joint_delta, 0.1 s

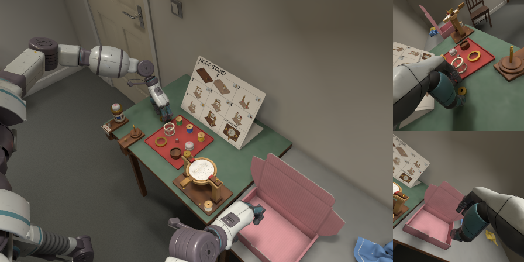R joints 69 78 -49 126 52 -48 34, 667 -324 324, 34 3 -94, 88 34 33, 56, tips 21 20 153, 30 96 155, 6 96 154. L joints 74 72 -76 85 119 -53 -74, 634 481 40, 0 -1 -100, -38 93 -1, 40, tips 21 -28 154, 33 -88 154, 9 -88 154. Torso joints 508. Base. Camera 430 -628 1164, 22 62 -75, 93 -36 -3

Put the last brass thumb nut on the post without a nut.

R500500500500500500500499t500500500i500500500m500499500 L495497500497501503496499t500500500i500500500m500500500
